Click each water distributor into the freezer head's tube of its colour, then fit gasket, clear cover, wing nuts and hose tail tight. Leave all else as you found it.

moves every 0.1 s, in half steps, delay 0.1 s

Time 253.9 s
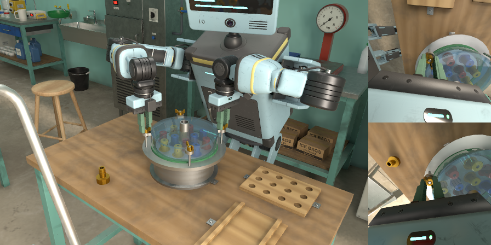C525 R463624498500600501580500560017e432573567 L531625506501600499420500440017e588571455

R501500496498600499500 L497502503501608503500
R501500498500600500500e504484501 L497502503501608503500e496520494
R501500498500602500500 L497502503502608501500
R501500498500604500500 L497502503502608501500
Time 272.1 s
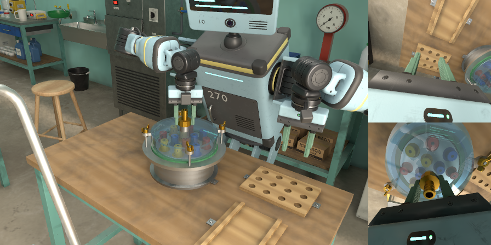C525 R497619502499600499600501496044e444561558 L571608437500600501413500550046e638582461

R499500504501612498500
R499500504501614498500
R499500504499614497500e514468509
R499500502498612499500
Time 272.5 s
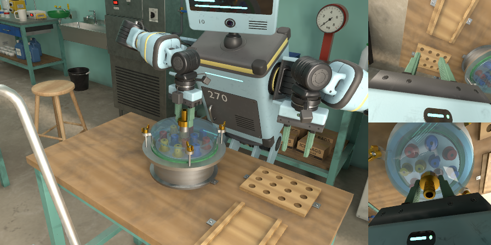C525 R496619502499600500565501424044e447555559 L571608437500600501413500550046e638582461

R499500502498612499500
R499500502498612499500
R499500502498612499500
R500500500498604499500
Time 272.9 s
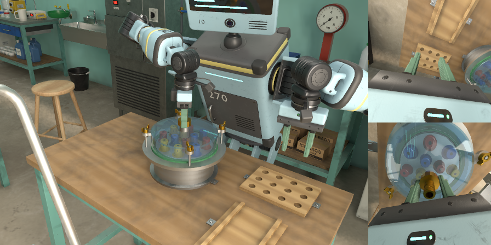C525 R496620502499600501487500401044e450549561 L571608438500600501413500550046e638582461

R498500499498566499500
R498500499498524499512
hold
hold
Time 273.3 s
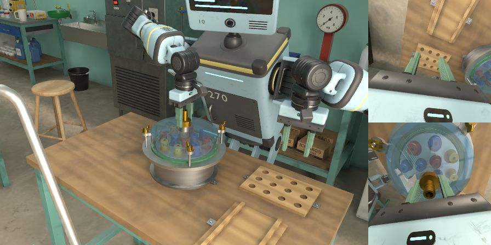C525 R496620503500600501441500419048e453545562 L571608438500600501413500550046e638582461

hold
hold
hold
R500500500500456500500e496506499
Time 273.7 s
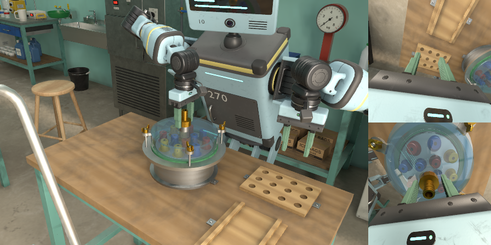C525 R496620503500600500441500419056e452545562 L571608438500600501413500550046e638582461

R500500500500410500500
R500500500500390500500
R500500500499390502500
R500502500499390502500
